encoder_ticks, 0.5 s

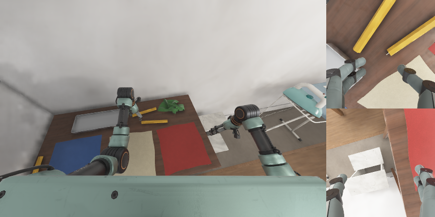R joints -4 36 109 38 -102 -78, 397 -366 913, 0 0 -100, 0 100 0, 126, tips 0 -75 146, 12 74 147, -12 74 147. L joints 20 -7 88 -6 -106 55, 522 206 897, 2 -3 -100, -57 -82 1, 61, tips 0 42 146, 12 -36 147, -12 -36 147. Torso joints 807. Base. Head 0 55. Camera 126 23 1561, 57 -1 -82, 0 -100 1
2008,2462,3293,2481,889,1159,126,0,-75,146,12,74,147,-12,74,147,2273,1973,3045,1982,839,2679,61,0,42,146,12,-36,147,-12,-36,147,807,0,0,2048,2049,2673

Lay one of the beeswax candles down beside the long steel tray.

2007,2463,3293,2481,889,1159,126,0,-75,146,12,74,147,-12,74,147,2359,1968,2900,1993,901,2507,51,0,36,146,12,-36,147,-12,-36,147,807,0,0,2048,2049,2673
